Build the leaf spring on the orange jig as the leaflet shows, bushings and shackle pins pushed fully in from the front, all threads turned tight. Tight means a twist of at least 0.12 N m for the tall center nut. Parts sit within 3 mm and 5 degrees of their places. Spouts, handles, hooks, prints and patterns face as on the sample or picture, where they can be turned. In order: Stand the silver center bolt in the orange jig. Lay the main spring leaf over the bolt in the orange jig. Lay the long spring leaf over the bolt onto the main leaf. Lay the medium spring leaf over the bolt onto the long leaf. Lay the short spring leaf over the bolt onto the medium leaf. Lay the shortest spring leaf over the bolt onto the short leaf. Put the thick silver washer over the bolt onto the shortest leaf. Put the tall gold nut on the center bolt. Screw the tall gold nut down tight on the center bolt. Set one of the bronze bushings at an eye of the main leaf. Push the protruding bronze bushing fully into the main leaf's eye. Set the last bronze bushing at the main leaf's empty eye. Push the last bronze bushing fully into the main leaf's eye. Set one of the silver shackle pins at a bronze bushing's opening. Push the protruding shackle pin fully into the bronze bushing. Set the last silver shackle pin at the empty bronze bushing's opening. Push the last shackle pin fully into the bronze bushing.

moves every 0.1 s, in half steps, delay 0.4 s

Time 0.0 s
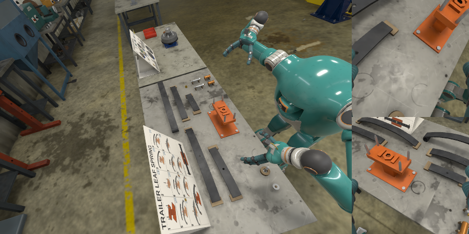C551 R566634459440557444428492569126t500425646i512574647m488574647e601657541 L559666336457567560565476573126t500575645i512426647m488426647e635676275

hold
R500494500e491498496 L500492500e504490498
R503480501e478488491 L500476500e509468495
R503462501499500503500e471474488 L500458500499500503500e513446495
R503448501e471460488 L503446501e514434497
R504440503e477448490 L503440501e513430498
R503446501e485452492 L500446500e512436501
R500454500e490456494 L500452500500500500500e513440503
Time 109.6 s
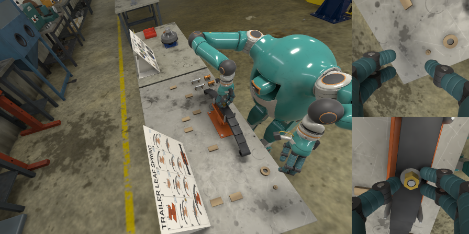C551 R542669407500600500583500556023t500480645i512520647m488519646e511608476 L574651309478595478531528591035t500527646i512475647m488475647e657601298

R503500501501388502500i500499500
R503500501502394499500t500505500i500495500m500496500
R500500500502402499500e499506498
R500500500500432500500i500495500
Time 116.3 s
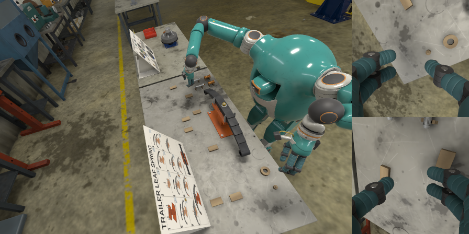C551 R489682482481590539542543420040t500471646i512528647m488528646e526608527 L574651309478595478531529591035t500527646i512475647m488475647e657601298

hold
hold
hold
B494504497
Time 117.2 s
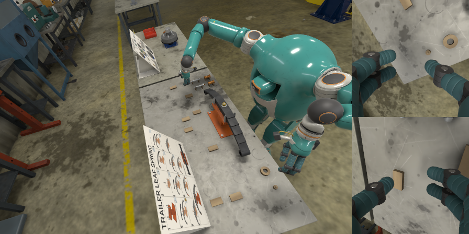C551 R486685490482589542535545418040t500471646i512528647m488528646e528610529 L574651309479595478531528591035t500527646i512475647m488475647e658601298

B452532476
B457529478
B464525481
B473518486
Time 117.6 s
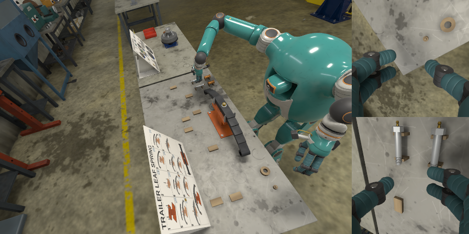C551 R511684494485589543530545416040t500471646i512528647m488528646e552609531 L588651308477595479537528589035t500527646i512475647m488475647e668601293

B485510492
hold
hold
hold
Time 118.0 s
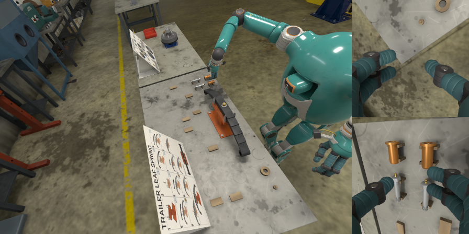C551 R536684497487589543525545414040t500471646i512528647m488528646e581610531 L602651307475595481542528586035t500527646i512475647m488475647e681601286

hold
hold
hold
hold
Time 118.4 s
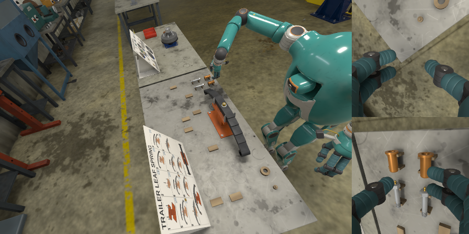C551 R539685497488589544524545414040t500471646i512528647m488528646e587610531 L602651307476595481543528586035t500527646i512475647m488475647e684601284

R501512497
R504524495
R504544495
R502556495
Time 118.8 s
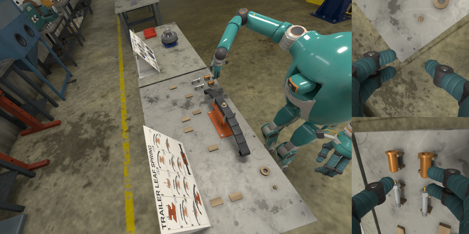C551 R539684497488589544524545414040t500471646i512528647m488528646e587609531 L603651307475595481543528586035t500527646i512475647m488475647e684601284

R501548502
R499530507
R500514504
R501506502
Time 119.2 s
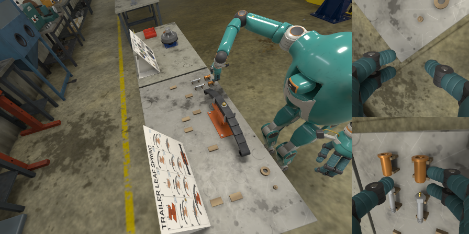C551 R540691496488589544524545414040t500471646i512528647m488528646e586611530 L603651306475595481543528586035t500527646i512475647m488475647e684601284

hold
hold
R500510500
R499524503
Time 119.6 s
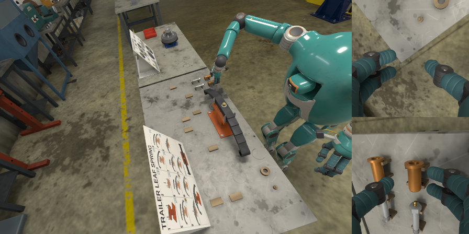C551 R540697497488589543524545414040t500471646i512528647m488528646e584614529 L603651307475595481543528586035t500527646i512475647m488475647e684601284

R497532508
R497534511
R497530513
R497524511
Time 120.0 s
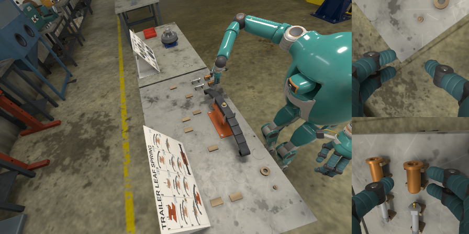C551 R540699497488589543524545414040t500471646i512528647m488528646e584615529 L603651306475595481543528586035t500527646i512475647m488475647e684601284

R498514505
hold
hold
Rt500505500i500495500m500497501
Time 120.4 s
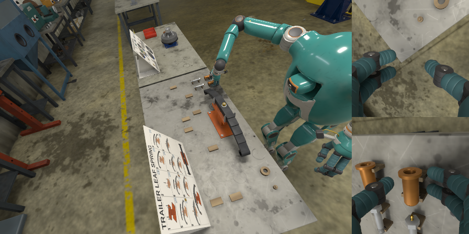C551 R539705499488589543524545414040t500471646i512528647m488528646e583618529 L603651307476595481543528586035t500527646i512475647m488475647e684601284

Rt500506500i500494500m500496501
Rt500506500m500495500
Rt500506500i500494500m500494500
Rt500506500i500499500m500494500
Rt500506500m500494500
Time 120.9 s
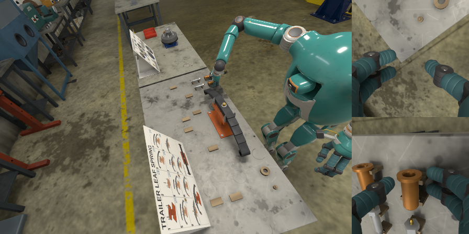C551 R539707500488589543524545414036t500473646i512526647m488527647e583619529 L603651306475595481543528586035t500527646i512475647m488475647e684601284

Rt500506500m500494500
Rt500500499m500494499
Rt500502499i500497499m500499499
Rt500515494i500487496m500490496
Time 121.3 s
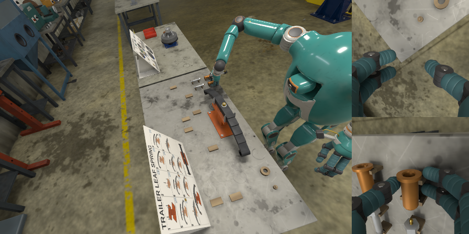C551 R539707499488589543524545414024t500480646i512523647m488520647e583619529 L603651306475595481543528586035t500527646i512475647m488475647e684601284

Rt500527487i500478492m500481492
Rt500534480i500473489m500474488
hold
Rt500532481
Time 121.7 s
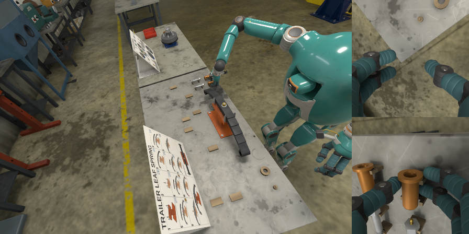C551 R539707500488589543524545414022t500482646i512523647m488517647e583619529 L603651306476595481543528586035t500527646i512475647m488475647e684601284

Rm500474488
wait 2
R499490498
R499478498
R499470498
R500466496
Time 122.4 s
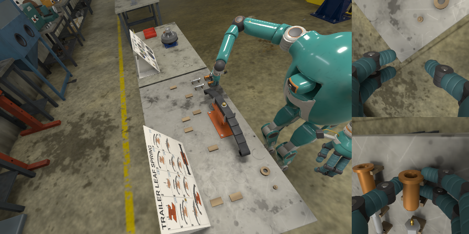C551 R539707500488589543524545414017t500485645i512521646m488516646e583619529 L603651307475595481543528586035t500527646i512475647m488475647e684601284

R506462481e500478496
R511460461497500499500
R518464430489500497500
R523474409479500495500
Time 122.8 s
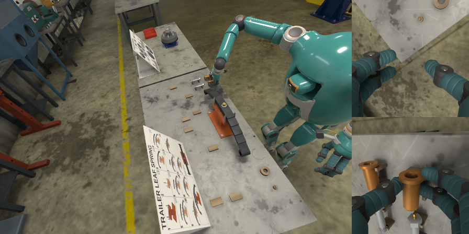C551 R539703499488589543524545414016t500485644i512521646m488516646e584617530 L603651306475595481543528586035t500527646i512475647m488475647e684601284

R526484397474500493500
R527492396476500492500
R527498394478502493500e469500462
R527500394477502494500e470502459
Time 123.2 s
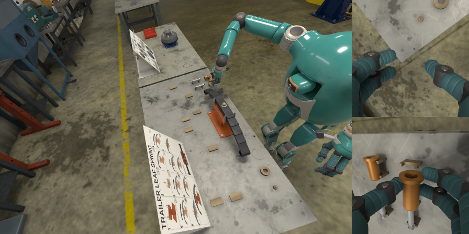C551 R541695491489591540525542413016t500485644i512521646m488516646e583613528 L603651306476595481543528586035t500527646i512475647m488475647e684600284

R528504393477500494500
R529506395479500495500
R529508395481500494500
R529508395479500495500t500531482i500474489m500474487
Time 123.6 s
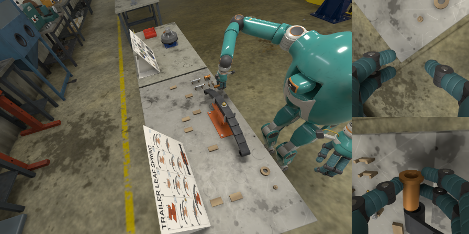C551 R548693469493597524526525407016t500485644i512521646m488516646e578614522 L603651307476595481543528586035t500527646i512475647m488475647e684601284

R527510396480500497500
R527510396480500497500e473518442
R529510395482500496500e474516437
R529510395482500496500e477520438
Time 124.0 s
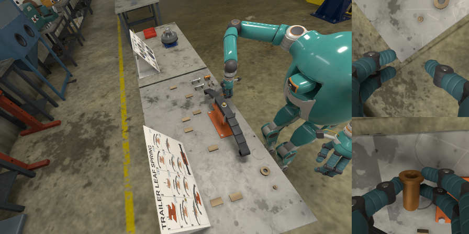C551 R554694446498600509527509404016t500485644i512521646m488516646e571617512 L603651307476595481543528586035t500527646i512475647m488475647e684600284

R529508395479500495500
R529510400481500494500
R524506416485500497500
R521506431487498497500e496554462
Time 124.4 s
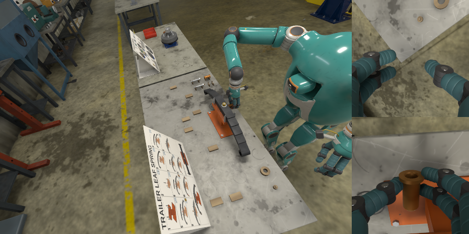C551 R561696423501600496526496404016t500485644i512521646m488516646e565621499 L603651307476595481543528586035t500527646i512475647m488475647e683601284

R518506439488498499500e505604470
R520508434487500497500e514624461
R524508416484502495500e520608443
R528506400482502496500e519578432
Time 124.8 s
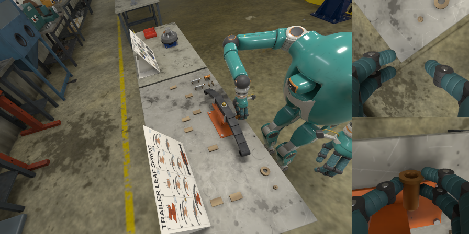C551 R567698402505598483526482405016t500485644i512521646m488516646e562627486 L603651306475595481543528586035t500527646i512475647m488475647e684601284

R528506393480500497500e518550430
R527506394478500496500
R521502397478500496500
R516504409482500496500
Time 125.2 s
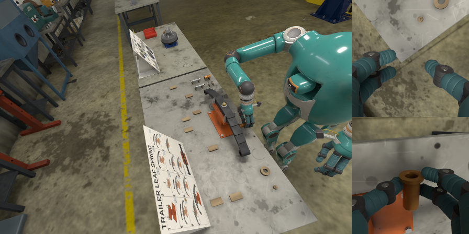C551 R572699386508596473525472407016t500485644i512521646m488516646e564649477 L603651307476595481543528586035t500527646i512475647m488475647e684601284

R506500425
R496500448496500500500
R486500473
R485500492
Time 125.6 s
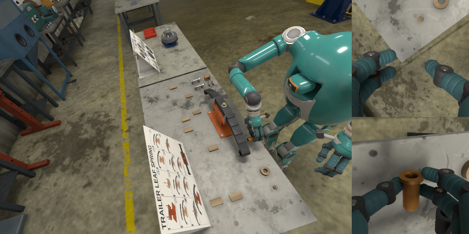C551 R578700364512591459524458412016t500485644i512521646m488516646e568657462 L603651307476595481543528586035t500527646i512475647m488475647e684601284

R490498498498500501500
hold
hold
hold
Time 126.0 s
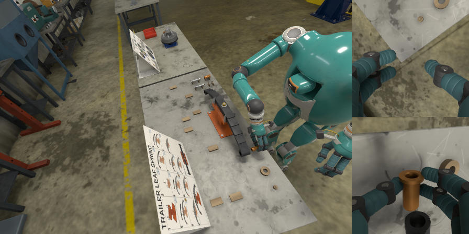C551 R578700351513589456523454414016t500485644i512521646m488516646e571658452 L603651306476595481543528586035t500527646i512475647m488475647e684601284

hold
R497498499499498503500
R495496498499496503500
R491494496499494503500t500530483
R491494496500494504500
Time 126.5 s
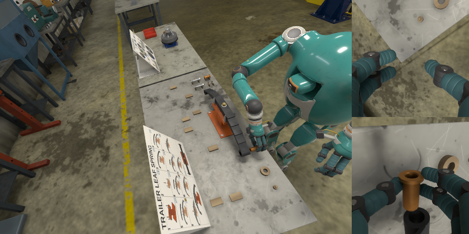C551 R576700351513588455523453415016t500485644i512521646m488516646e571657452 L603651306475595481543528586035t500527646i512475647m488475647e684601284

R493494495498494505500
R494496496
R489498497
R489498497
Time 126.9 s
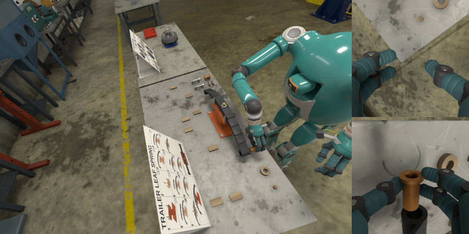C551 R575699350512588455527453416016t500485644i512521646m488516646e570657452 L603651306475595481543528586035t500527646i512475647m488475647e684601284

R492498497
R492500497
R487500497
R487498497
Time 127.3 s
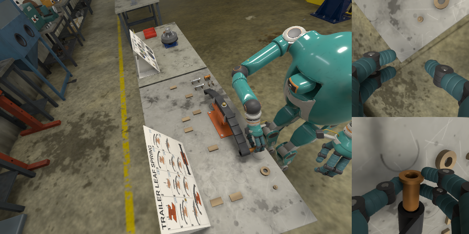C551 R573698350511588454529453417016t500485644i512521646m488516646e570656451 L603651307475595481543528586035t500527646i512475647m488475647e684601284

R485498497
R483498498
R483500498
R481500498499500503500
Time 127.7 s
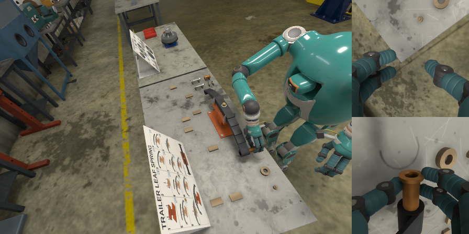C551 R572698349512588454530453417017t500485645i512521646m488516646e570655450 L603651307475595481543528586035t500527646i512475647m488475647e684601284

R498500501500500500500
hold
hold
hold
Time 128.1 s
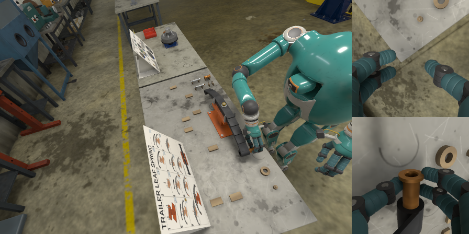C551 R571698349512588455530453417017t500485645i512521646m488516646e571655450 L603651307475595481543528586035t500527646i512475647m488475647e684601284

hold
hold
R496498500500506500500
R494496496502518495500
R490496494503522492500
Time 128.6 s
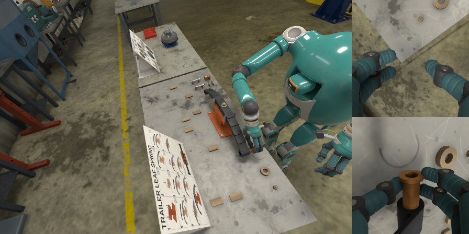C551 R571698349513588455530453417017t500485645i512521646m488516646e570655450 L603651307475595481543528586035t500527646i512475647m488475647e684601284

R487498497500502500500
R487502505497478511500
R486504507496466518500
R485502506497474515500
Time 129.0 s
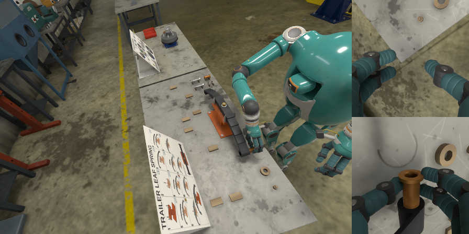C551 R571698349512588455522453414017t500485645i512521646m488516646e571655450 L603651307475595481543528586035t500527646i512475647m488475647e684601284

R488500499499500503500
R489496492502524490500
R490494489503534485500
R489494492503528487500
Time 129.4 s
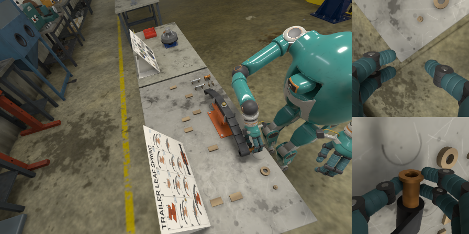C551 R571699349512588455538454420017t500485645i512521646m488516646e570655450 L603651307475595481543528586035t500527646i512475647m488475647e684601284

R487498497500504500500
R486502503497480513500
R484504508496468518500
R485502506497474515500
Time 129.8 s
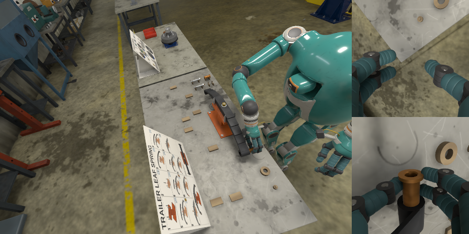C551 R570698348512588455523453414017t500485645i512521646m488516646e571655449 L603651307475595481543528586035t500527646i512475647m488475647e684601284

R487500500499500503500
R487496493502524490500
R490494489502534483500
R488494490503528487500
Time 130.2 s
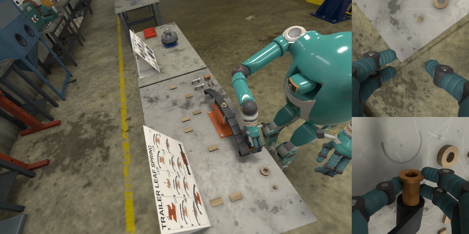C551 R570699349512588455538454420017t500485645i512521646m488516646e570655450 L603651307475595481543528586035t500527646i512475647m488475647e684601284

R487498497498502501500
R486500503497482511500
hold
R489500501500496504500
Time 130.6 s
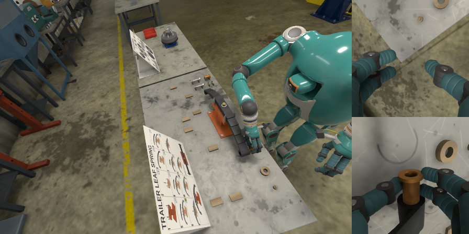C551 R570698348512588455522453414017t500485645i512521646m488516646e571655449 L603651307475595481543528586035t500527646i512475647m488475647e684601284

R489500501499500503500
hold
Rt500521490i500482493m500482492
R491500500t500505499i500496499m500495499
